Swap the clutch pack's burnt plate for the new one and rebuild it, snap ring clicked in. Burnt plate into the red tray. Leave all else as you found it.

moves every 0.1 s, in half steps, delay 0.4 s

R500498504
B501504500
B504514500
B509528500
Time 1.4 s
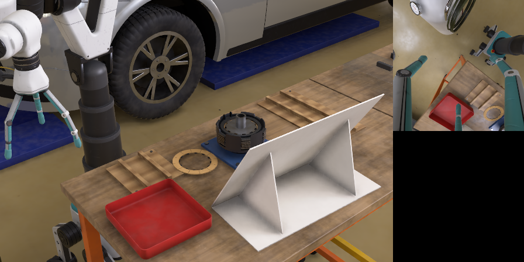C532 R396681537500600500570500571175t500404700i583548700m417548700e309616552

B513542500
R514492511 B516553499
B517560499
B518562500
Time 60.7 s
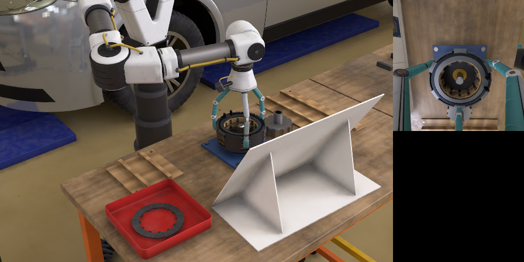C532 R525710587500600499487501599140t500427700i567540700m433540700e442639557

R499504503t500523501i466481501m534480502
Rt500508501i488494502m512493502
R499504503t500499500i501500500m499500500
R501504502t500499500i501500500m499500500
Rt500498500i501500500m500500501
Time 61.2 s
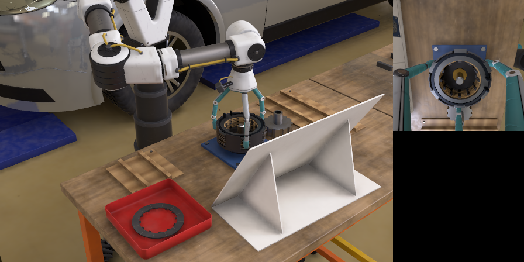C532 R525710587500600500487500599140t500427700i567540700m433540700e442639557

R499492507t500498500i501500501m499500501
R498482510500500500500t500493500i503502500m497502500
R498468510502500499500t500493500i504501500m496501500
R499460507i502500500m498501500
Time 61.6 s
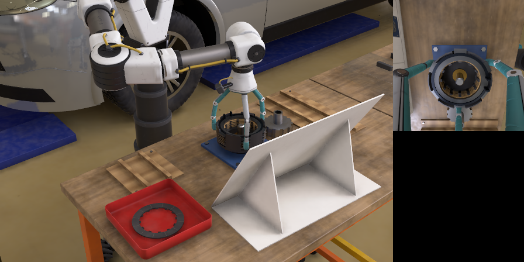C532 R525711587500600499487501599146t500425700i570541699m430542700e442640557

R500462504i500499500m500499500
R500472504
R499484503
hold
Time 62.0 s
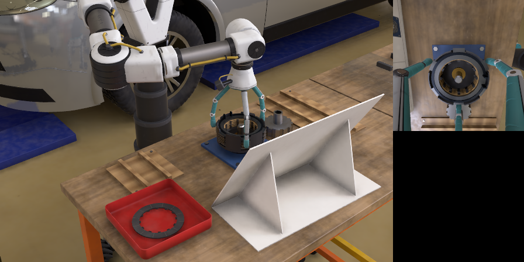C532 R525708588500600499487501599156t500417700i573543700m426543700e442639557

hold
hold
Rt500502500i498499500m501499500
Rt500508500i494496500m506497500
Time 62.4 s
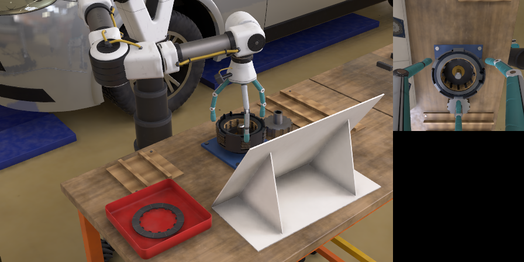C532 R525704588500600500487500599155t500417700i572542700m427542700e442637556

Rt500511500i491494500m509495500
Rt500511500i491495500m509495500
Rt500511500i490495500m509495500
Rt500511500i490495500m509494500
Rt500499500i501500500m501499500
Rt500503501i495497501m505497501
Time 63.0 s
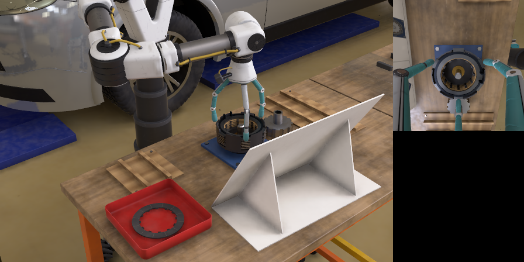C532 R525703588500600500487500599140t500425700i566538700m433539700e442637556

Rt500508500i489494501m511494501
Rt500513500i484491501m516491501
Rt500511500
R501506502
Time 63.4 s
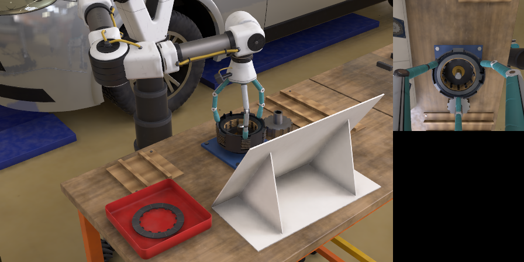C532 R525703588500600500487500599127t500433699i561535699m437536700e442637556

R501516502
R501522502
R500526500
R500520500
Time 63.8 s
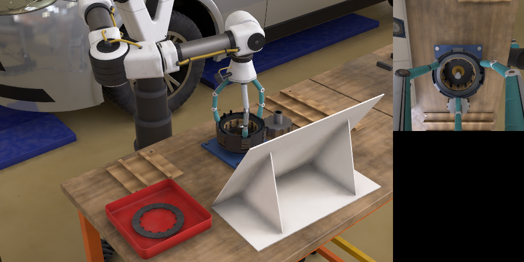C532 R525703588500600500487500599122t500439699i561534700m438535700e442637556

R500510500
R500502500
R500496500
R500492500
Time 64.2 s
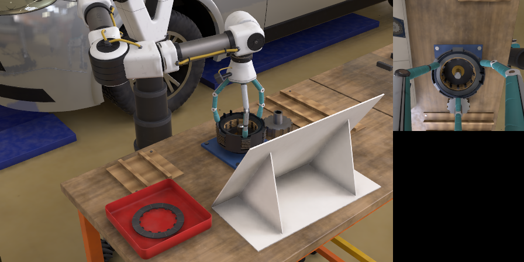C532 R525704589500600499487501599122t500438699i562534699m438535700e443637556

R500490500
hold
hold
Rm515492501
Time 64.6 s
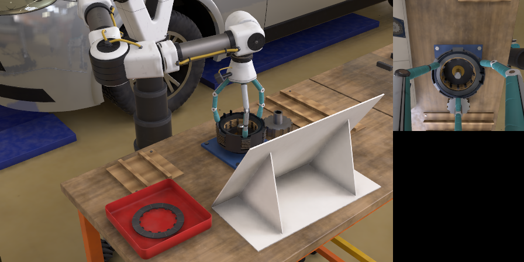C532 R525703589500600499487501599122t500438699i561534700m438535700e443637556

hold
hold
R501498502t500503501i486493501m513493501
R501500502t500493501i496499501m503499501
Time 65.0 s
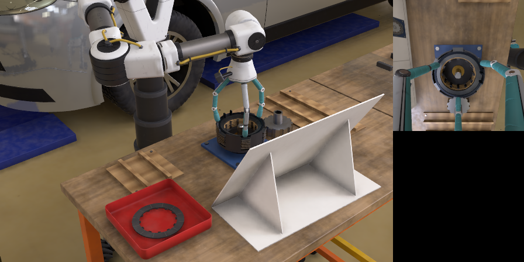C532 R525703588500600500487500599122t500439700i561534700m438535700e443637556

R501502502t500482500i507505500m493505500
Rt500479500i511508500m489507500
Rt500484499i512507499
Rt500494499
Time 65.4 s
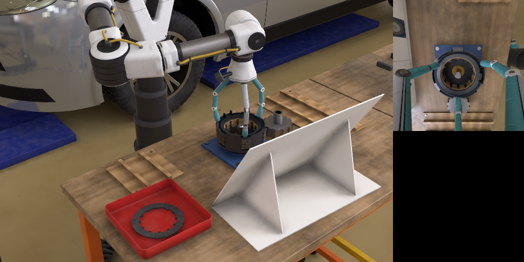C532 R525703588500600500487500599122t500439700i561534700m438535700e442637556

Rt500499499
Rt500501500
hold
Rt500504500i498498500m501499499
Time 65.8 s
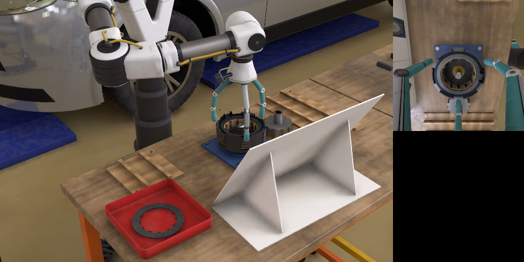C532 R525703588500600500487500599152t500417700i571541700m428541700e442637556

Rt500509500i493496500m506497500
Rt500512500i489494500m510495500
Rt500512500i489494500m511494500
Rt500512500i489494500m510494500
Rt500512500i489494500m510494500
Rt500502500i497498500m503498500
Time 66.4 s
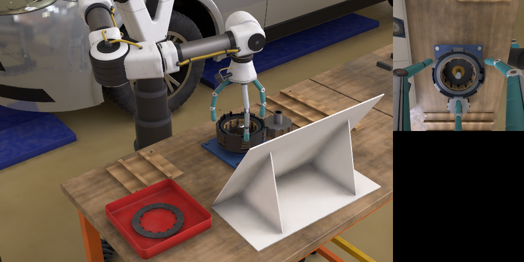C532 R525703588500600500487500599147t500421699i570540699m430540699e442637556

Rt500505501i491495501m509495501
Rt500509501i485491501m515491501
Rt500511500i485491501m516491501
Ri485492501
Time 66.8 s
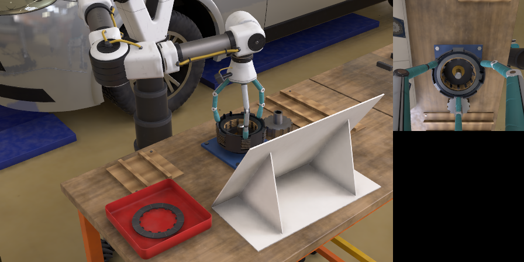C532 R525703588500600500487500599126t500433699i561535699m438536699e442637556

R500508500t500507500
R500516500i485492501m514492501
R498524501
R500528500
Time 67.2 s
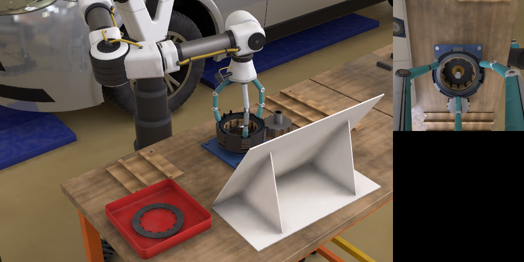C532 R525703589500600500487500599119t500438699i559533699m441534700e443637556

R500520500
R500512500
R498504501
R498498501
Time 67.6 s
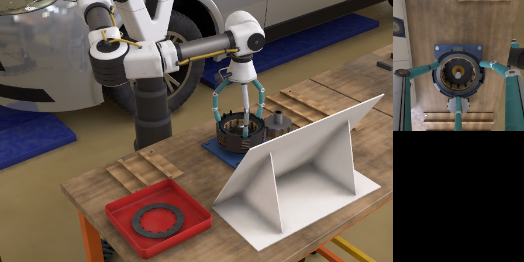C532 R525703589500600500487500599119t500438699i559533699m441534699e443637556

R498494501
R499492503
R499492503
Rt500513500i487492500m520488500
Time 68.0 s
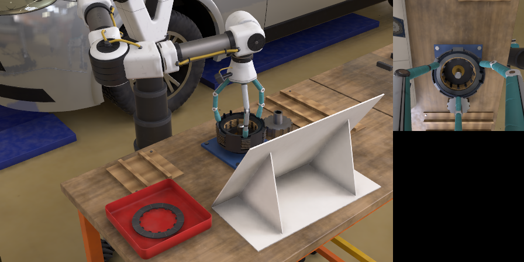C532 R525703589500600500487500599119t500438699i559534699m441534699e443637556

Rt500507499i486493499m514493499
Rt500495500i497500499m503499499
Rm504499499
Ri495500500
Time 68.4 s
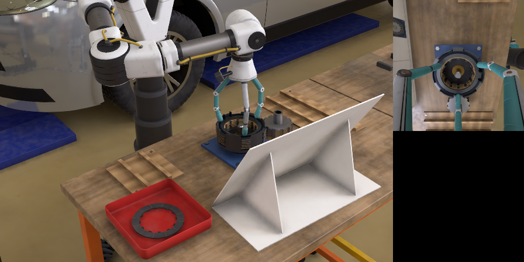C532 R525702589500600500487500599106t500444700i553530700m446530700e443637556

Ri495499500m505498500
Ri494499500m506498500
R499496503t500498500i494498500m507498500
R501494502m507497500
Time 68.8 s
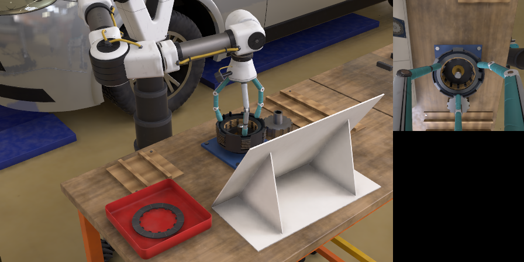C532 R525702588500600500487500599108t500443700i554530699m446531699e442637556

R499490503t500497500i499499500m507496500
R499490503t500499500i502500500
R499490503t500501500m507495500
Rt500501500i502500500
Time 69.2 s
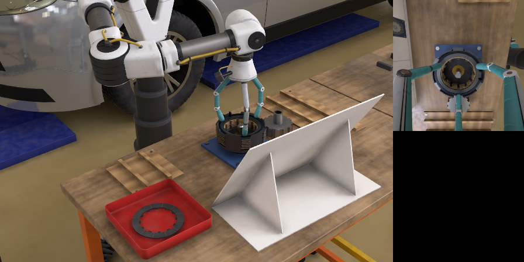C532 R525702588500600500487500599105t500442700i549529699m447532699e442637556

Rm498500500
Rm496502500
hold
Rm498501500
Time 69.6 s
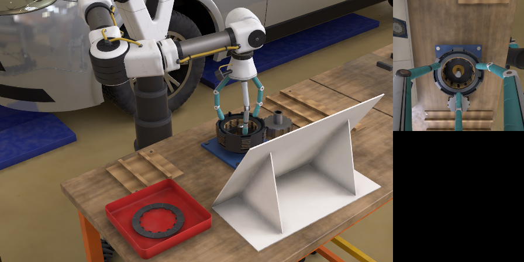C532 R525701588500600500487500599101t500441700i550529699m454528699e443636556

Rt500496500i504503500m495503500
Rt500490500i509505500m491505500
Rt500486500i513508500m487507500
Rt500484500i515508500m486508500
Rt500485500i514508500m486508500
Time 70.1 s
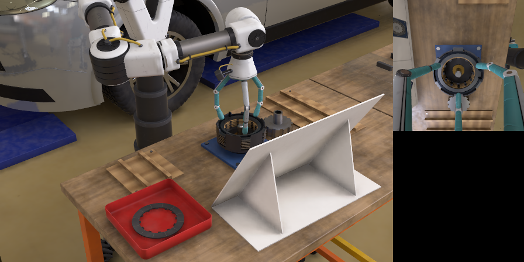C532 R525701588500600500487500599103t500441700i550529699m450529699e443636556

hold
R499498503
hold
R499502503
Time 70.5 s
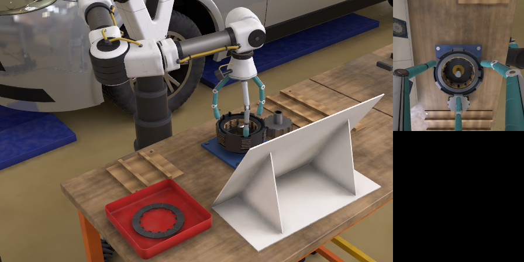C532 R525701588500600500487500599135t500426700i564537700m436537699e443636556

R499506503
R499510503
R501510502
R501508502
hold
